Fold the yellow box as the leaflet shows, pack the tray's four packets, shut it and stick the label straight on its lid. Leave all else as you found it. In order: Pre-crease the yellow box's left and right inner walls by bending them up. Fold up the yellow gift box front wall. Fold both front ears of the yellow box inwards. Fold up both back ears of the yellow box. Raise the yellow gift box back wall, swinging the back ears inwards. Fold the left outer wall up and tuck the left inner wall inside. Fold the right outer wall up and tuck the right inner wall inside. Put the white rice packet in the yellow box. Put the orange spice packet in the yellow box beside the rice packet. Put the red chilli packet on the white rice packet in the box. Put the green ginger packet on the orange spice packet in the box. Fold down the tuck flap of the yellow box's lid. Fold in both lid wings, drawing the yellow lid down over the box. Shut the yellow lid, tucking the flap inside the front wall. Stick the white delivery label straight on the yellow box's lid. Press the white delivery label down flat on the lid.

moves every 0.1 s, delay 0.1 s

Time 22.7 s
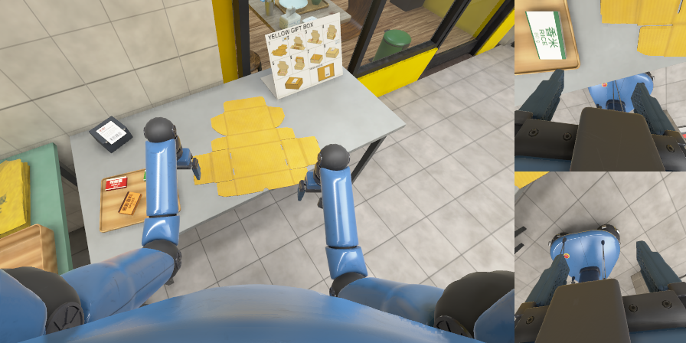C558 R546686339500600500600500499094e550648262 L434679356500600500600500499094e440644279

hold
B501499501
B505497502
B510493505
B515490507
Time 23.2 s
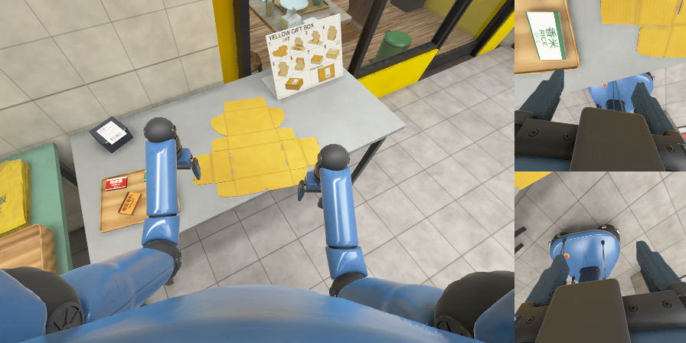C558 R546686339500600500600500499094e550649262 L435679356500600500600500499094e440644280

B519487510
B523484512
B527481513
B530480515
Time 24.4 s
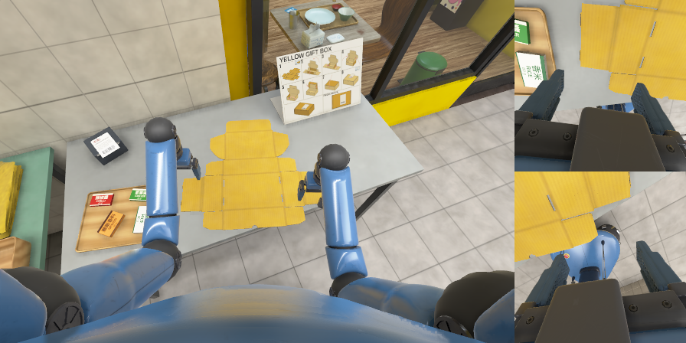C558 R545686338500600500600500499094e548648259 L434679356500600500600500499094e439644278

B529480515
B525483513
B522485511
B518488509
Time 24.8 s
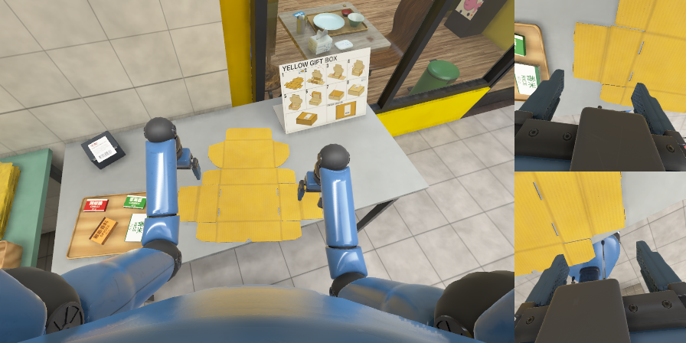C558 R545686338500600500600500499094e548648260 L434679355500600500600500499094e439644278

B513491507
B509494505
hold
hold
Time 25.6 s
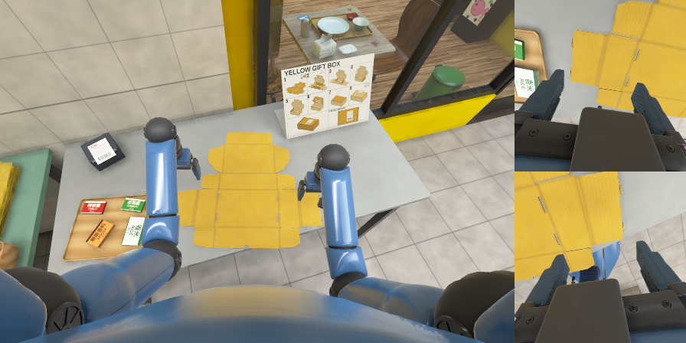C558 R546686339500600500600500499094e550649262 L434679356500600500600500499094e440644280

R503518504500500501500 L497517496500500499500
R505536507500500502500 L492533490500500498500
R505541507500500503500 L490539487500500498500
R505540507500500503500 L490538488500500498500
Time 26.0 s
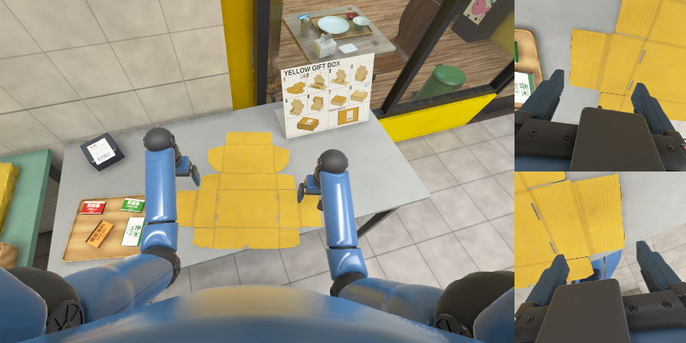C558 R547696340498600499600502499094e550649261 L432689353502600500600498499094e440645276

R506541507500500503500 L491537488
R506538508501500502500 L492537489500500498500
R504522505501500501500 L492538489
R501506501 L491535489501500499500
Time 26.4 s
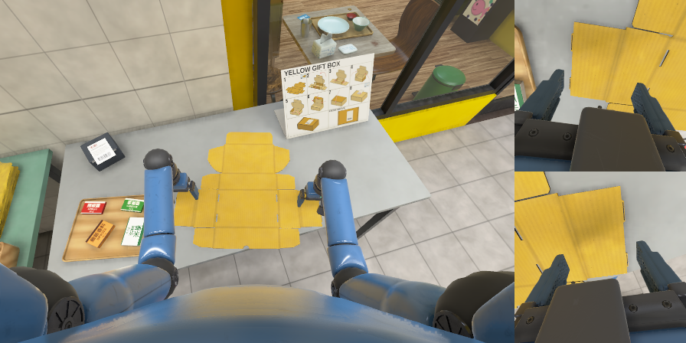C558 R549713344494600499600506499094e551648264 L428706348505600499600495499094e439647270

L494521492501500499500
hold
hold
R500500500
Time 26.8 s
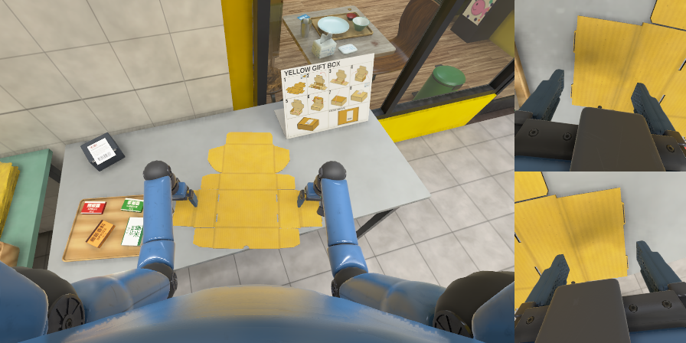C558 R549714344494600500600506499094e551648265 L426714345506600500600494499094e439648267

R500502500 L501501501
R499508500 L501508501
R497514500 L501515501
R497515501 L501516500
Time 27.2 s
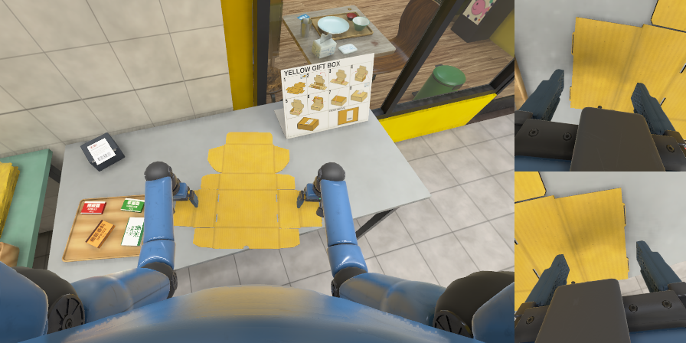C558 R549716344494600500600506499094e551648264 L426716345506600500600494499094e439647267

R498514500 L501513500
R499511500 L500510500
R499508500 L501508500
R496503500 L505504500
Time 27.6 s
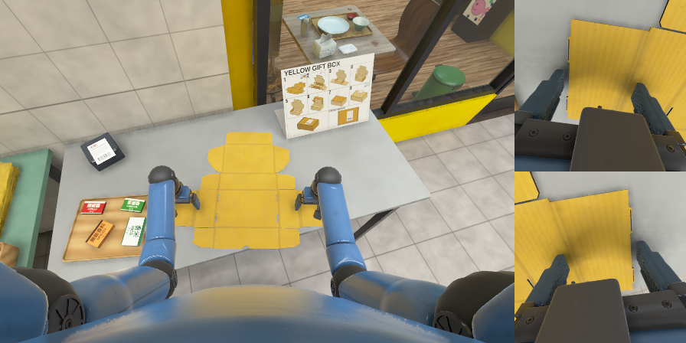C558 R548722344494600500600506499094e551648266 L427722346506600500600494499094e438647269

R491503500 L509503500
L508502500
R496502500
hold
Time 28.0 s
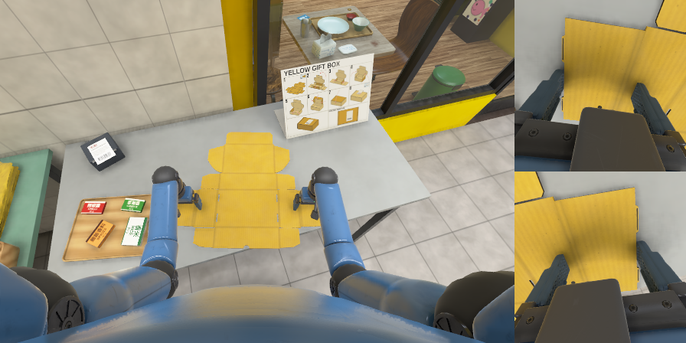C558 R547722344496600500600504499094e550648266 L428722346504600500600496499094e439647269

hold
R504497500 L511497500
R512492500 L519492500
R518491500 L526491499
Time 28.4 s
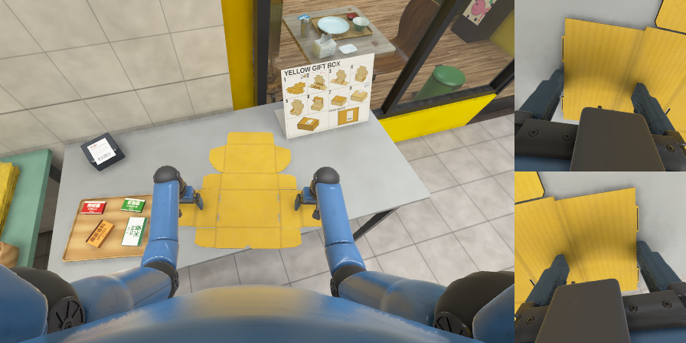C558 R549721344495600500600505499094e551648266 L431721346504600500600496499094e440647268

R520491500 L529492499
R510487499 L523488499
R497483500 L516483499
R489483500 L513483499
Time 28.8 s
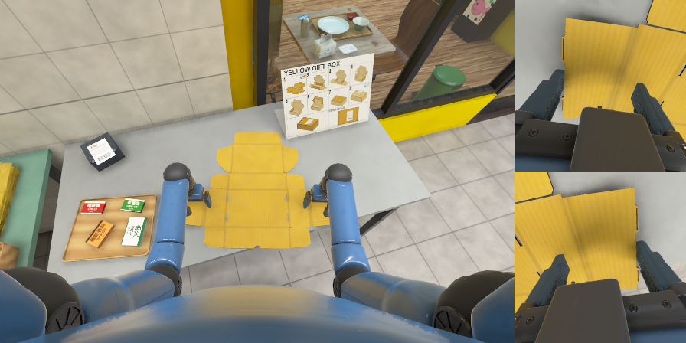C558 R555716344495600500600505499094e552648265 L439716346504600500600496499094e441648266

R486483500 L514484499
R483485500 L517486499
R482488500 L519487499
R481490499 L521489499
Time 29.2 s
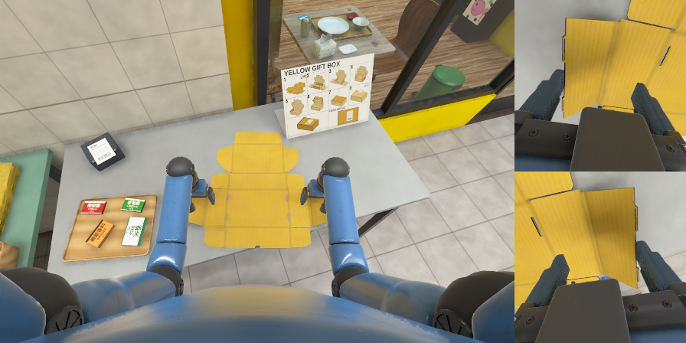C558 R551708345496600500600504499094e551648265 L444708346504600501600496499094e442648266

R481493500 L520493499
R487497500 L513498499
R493501500
hold
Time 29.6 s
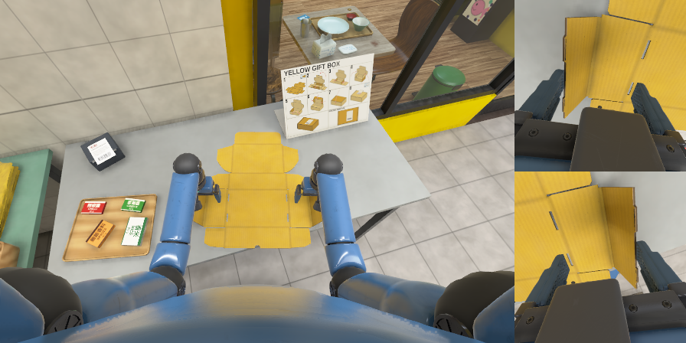C558 R546705345496600500600504499094e550648265 L449705346504600501600496499094e443648266

hold
hold
R495493489501500503460 L511493501499500498500
R490484477503500504460 L521485502499500499500
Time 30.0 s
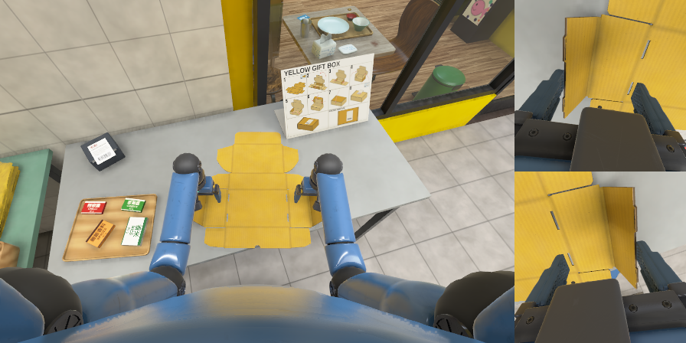C558 R545704344495600500600505499094e550648265 L450704346504600500600496499094e443648266

R487489466506501504460 L530490503500500500500
R484498458507501503460 L538500503500500501500
R482503455507501503460 L541505504500500502500
R482505456507500503460 L541507504500500502500
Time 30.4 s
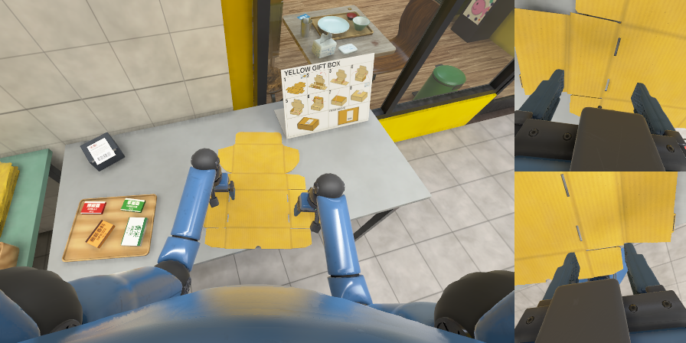C558 R538701328491599509600509498056e551650246 L465702347503600500600497499094e446647268

R481507457507500503460 L538512505
R481510459507501504466 L535519505500500501500
R481518462508501504500 L529526505
R481526466509501504500 L522529504
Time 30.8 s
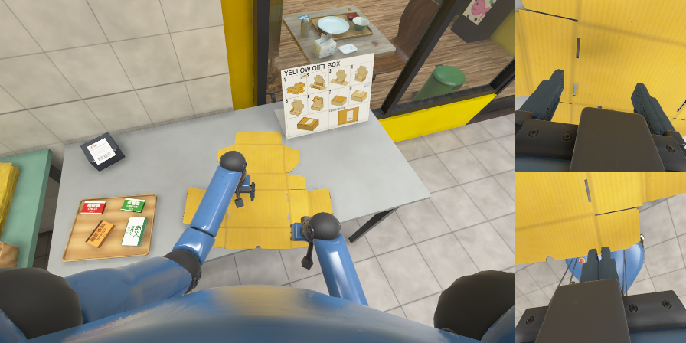C558 R530705309487597521599514498000e556646222 L481709349500600500600500499094e452645274

R482532471510502505500 L512519502
R484533476509502505500 L504506501
R490521486505500504500 L500501500
hold
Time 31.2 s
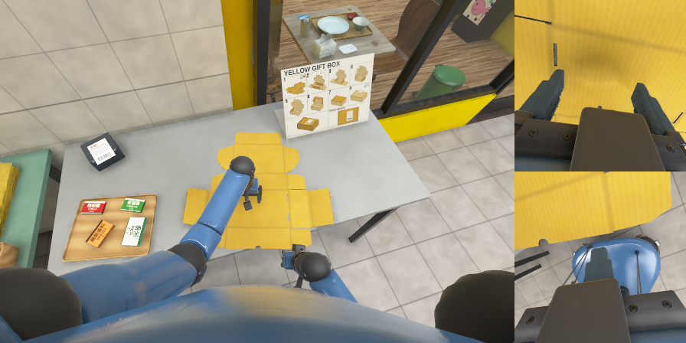C558 R522718297481592534598521499000e570640211 L486716350500600500600500499094e455644277

R499501500
hold
hold
hold
R499513506505501500500 L501512499
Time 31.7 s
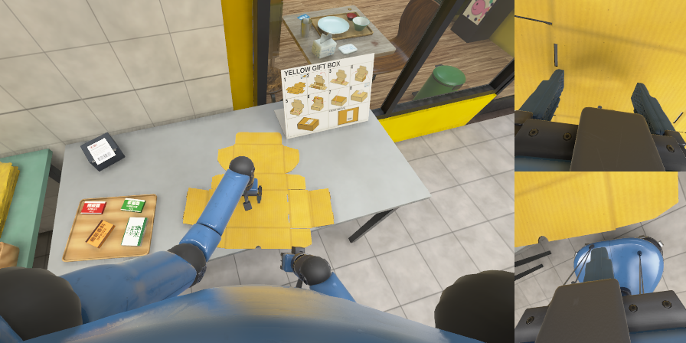C558 R522719297480592534598521499000e570640210 L486716350500600500600500499094e455644277

R497524513509503499500 L502523498
R497523517510503499500 L501522499
R497513517510502500500 L500516501
R499495512507501500500 L500513500
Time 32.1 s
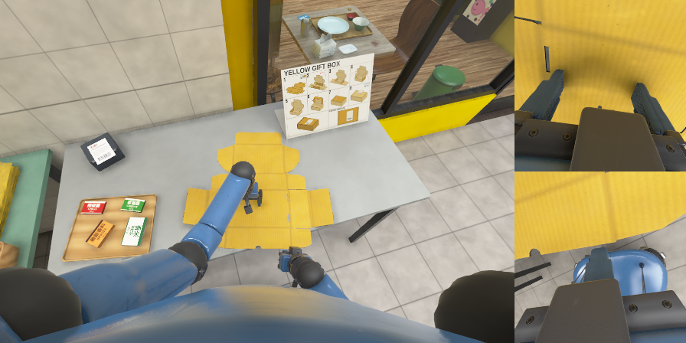C558 R521726302482588544598521498000e571642215 L486722350500600500600500499094e456643279

R500479509 L499513500500500500500
R501472513
R500472518 L499513499
R499474522
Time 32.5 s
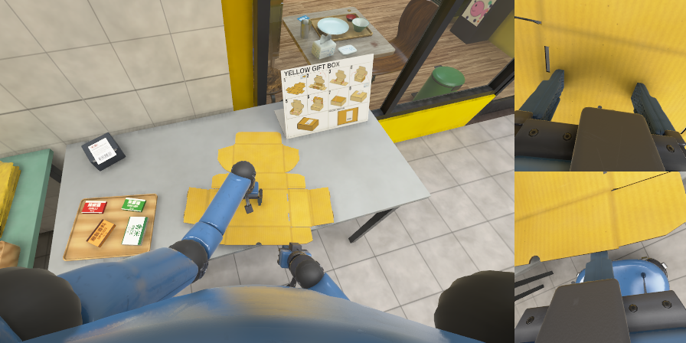C558 R521720307483585550598520499000e571641215 L486722351500600501600500500094e456643281

R499477527500500500500
R500484532495499497500
R502491536489498494500
R502498536484497495500
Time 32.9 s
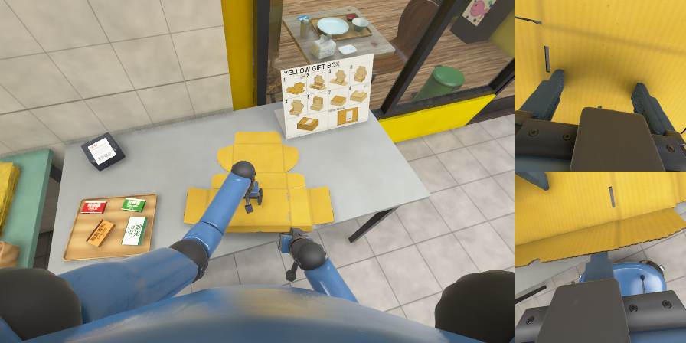C558 R522711316484587547598518499000e564644219 L486722352500600501600500500094e456643281

R501504535482497498500
R500513534482497500500
R500519531484498500500
R500513520490499500500
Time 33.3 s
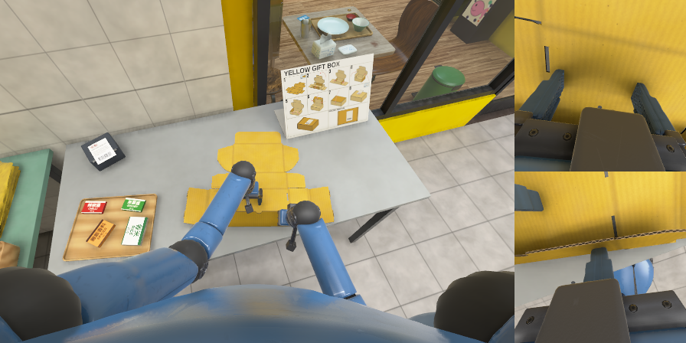C558 R522713330487596523599514499000e553650241 L486722351500600501600500500094e456643280

hold
hold
R500505505
R500503504500499500500
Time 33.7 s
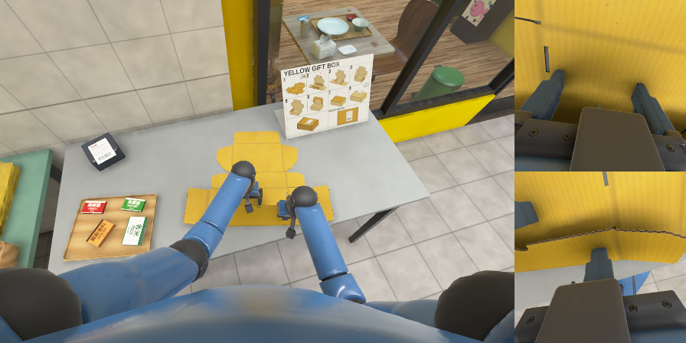C558 R522716334487598514599514498000e550650250 L486722352500600501600500500094e456643281

R501491494500497498500
R502477482500494496540
R504475473501491495540
R505482467501489495540
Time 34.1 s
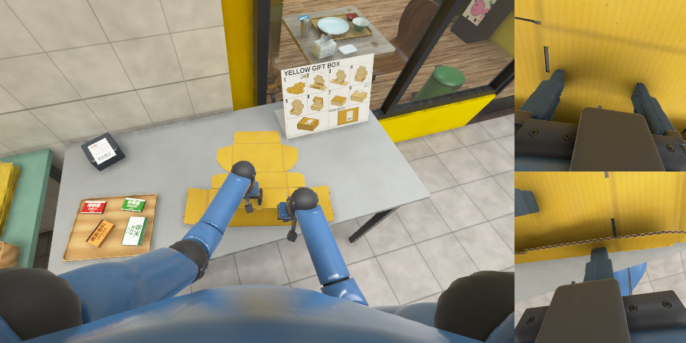C558 R523709327490598514599510505000e552650241 L486722351500600501600500500094e456643280

R507496466500487495540
R509509468500485495540
R512523475500484496540
R515530483500485497540
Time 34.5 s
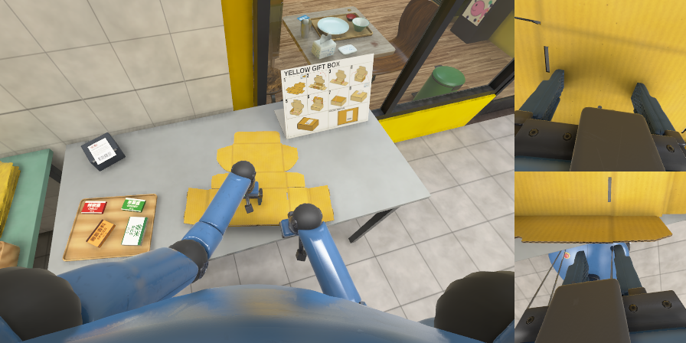C558 R526708314494599514597503522045e556648231 L486722351500600501600500500094e456643280

R511522491499491499535
hold
hold
hold
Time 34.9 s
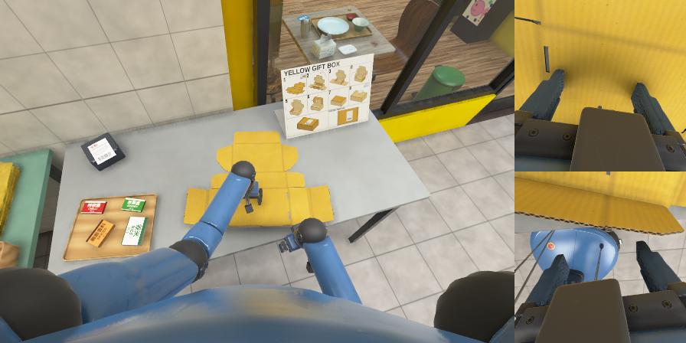C558 R530717309494599513593501536094e557647226 L486722351500600501600500500094e456643280

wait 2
R500501503
R500501504
R500501503
hold
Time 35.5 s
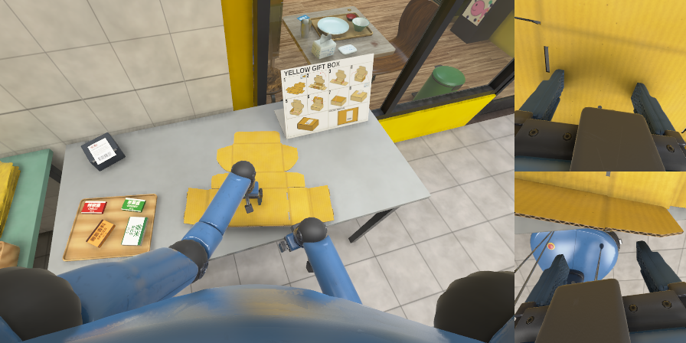C558 R530716309495599513593501536094e557647227 L486722351500600501600500500094e456643280

hold
R504504515500493500500
R508507527500486500500
R509505527500481500500
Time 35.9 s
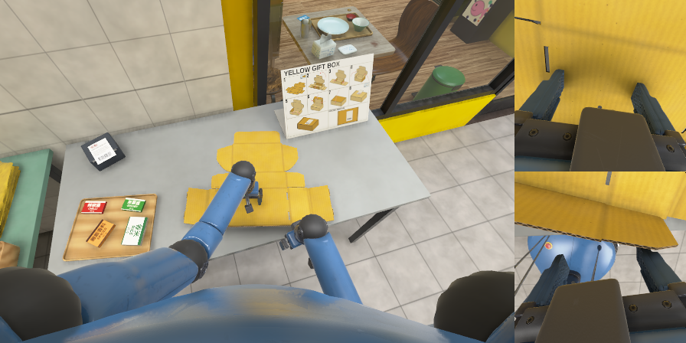C558 R531718313494599513590500543094e556648229 L486722351500600501600500500094e456643281

R508503522500476500500
R506502518500474500500
R504501515500474499500
R502500513500474499500
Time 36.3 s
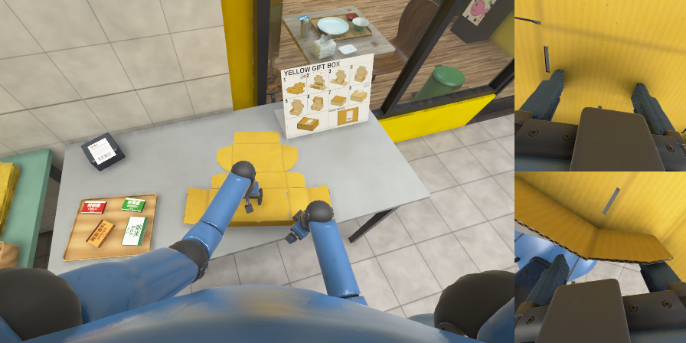C558 R535719322489599510569500572094e552649237 L486722351500600501600500500094e456643280

R499501513500474500500
R497501512500474500500
R495501510499474499500
R492501508499475497500
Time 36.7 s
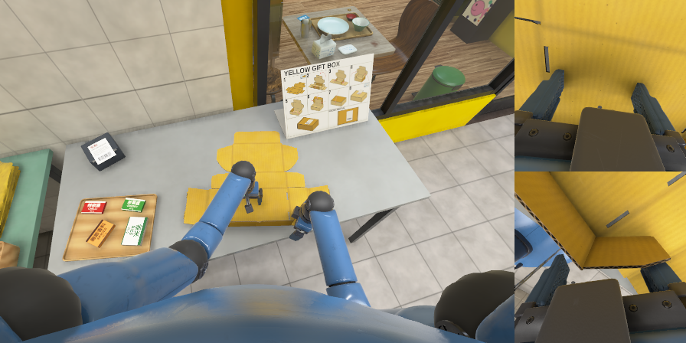C558 R534719326487599505535500594094e551650244 L486722351500600501600500500094e456643280

R488502504499476496500
R481503498499480495500
R475504492500486494460
R472504487500493494460
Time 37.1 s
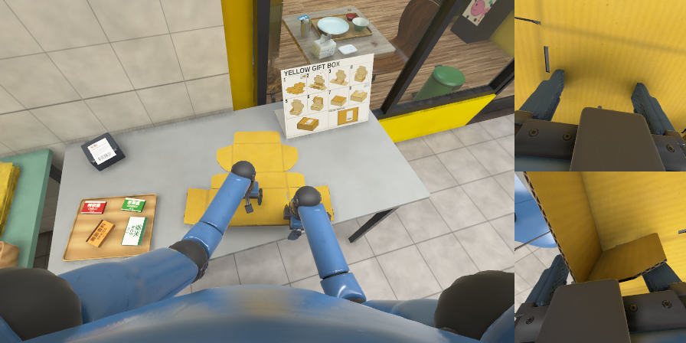C558 R527719326493600500503500600094e550650250 L486722351500600501600500500094e456643280

R474504486499498495460
R484503495500501497500
R494501506501502499500
R498501510501502500460
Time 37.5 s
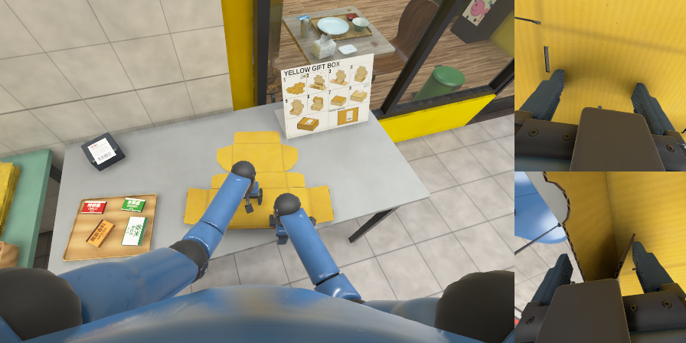C558 R518720322500600501500499600076e550650249 L486722351500600501600500500094e456643280

R499501511500502501460
R499501510500502501460
R498502510501502500460
R498502510501503500500
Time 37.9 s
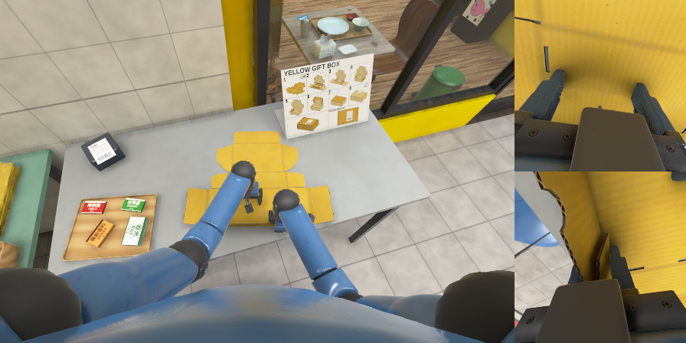C558 R518720326500600503503497600021e549650252 L486722351500600501600500500094e456643280

R498501507
R498501506500501500500
hold
R499505505
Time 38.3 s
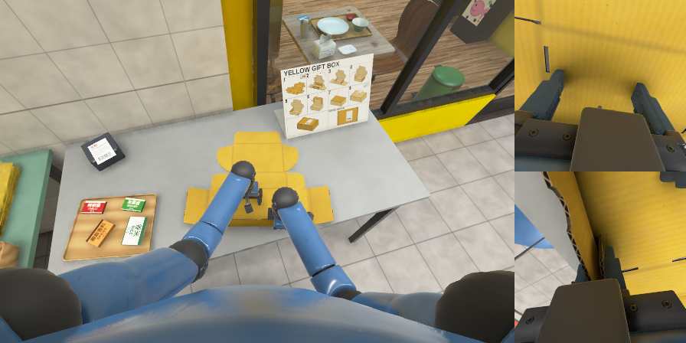C558 R517721328500600503505497600014e548650255 L486722352500600501600500500094e456643281

R499508505
R499509505
hold
hold
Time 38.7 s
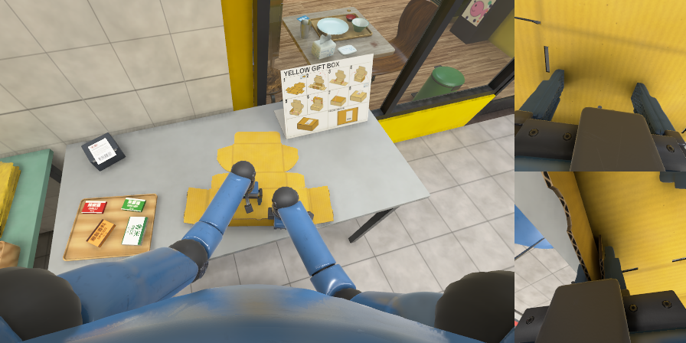C558 R517721329500600502505498600014e548650255 L486722352500600501600500500094e456643281

L497492496499501500460
L492472493499501500460
L484460491501501500460
R500509501 L476464482502500500500
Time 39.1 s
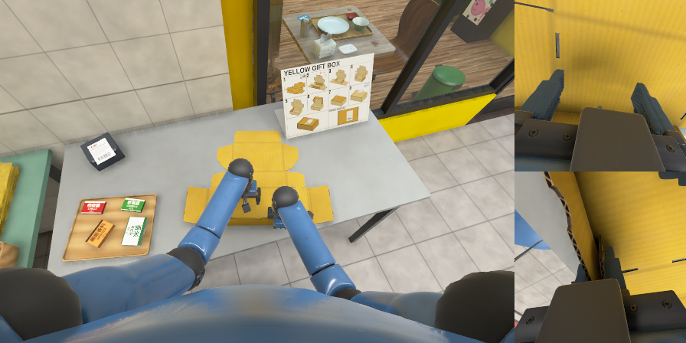C558 R517720328499600502505498600014e547650254 L484714348500600501600500499093e454645276

L470472475502499500460
L466478472502499500460
L465481471502499501460
L465483470502499501460
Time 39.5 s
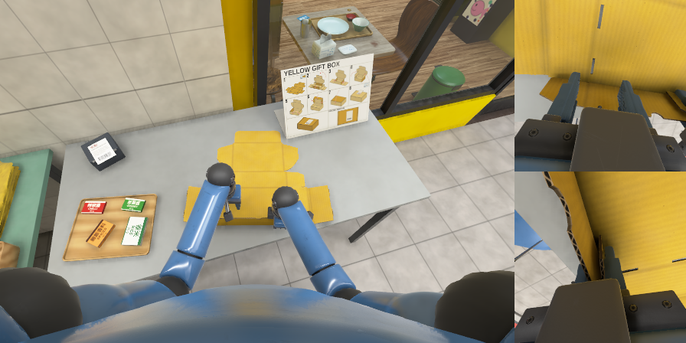C558 R517721329499600503506497600014e548650255 L470702337500600505600500500053e447649261

L469491466502500500460
L474503462502500500468
L482520469
L489534482501500501500
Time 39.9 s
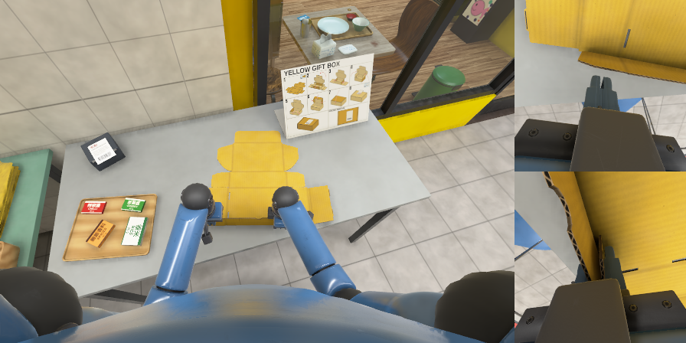C558 R517721329499600503505497600014e548650255 L458700321501600508600499500000e441650241

L493535502
L496529519
L500517530
L503506535
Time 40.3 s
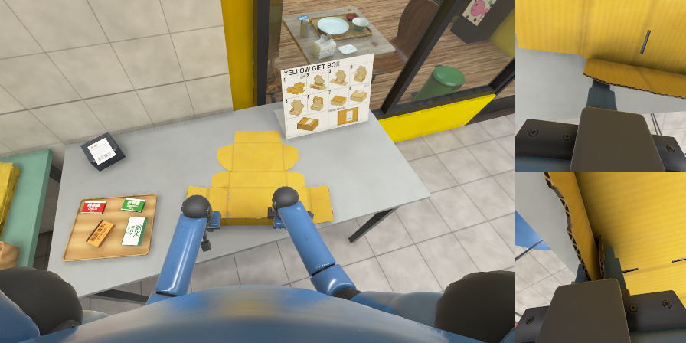C558 R517721329499600503506497600014e548650254 L455714324500600509600500500000e441649239

L511501534499500500500
L521500530498500500500
L529500522496500500500
L533500513494500500500
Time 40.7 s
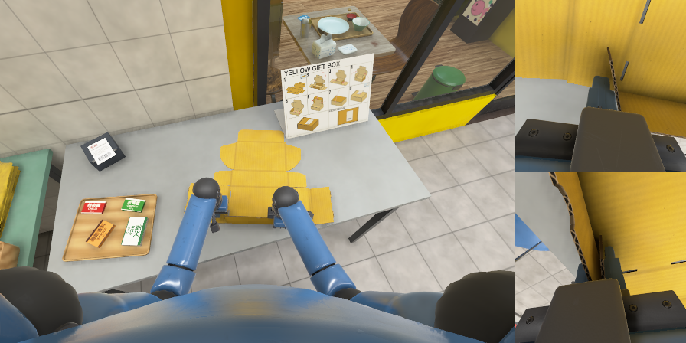C558 R517721329499600503506497600014e548650254 L462714337500600507600500500000e444650254

L534500502495500500500
L534500493497500499500
L528501484
L519501481
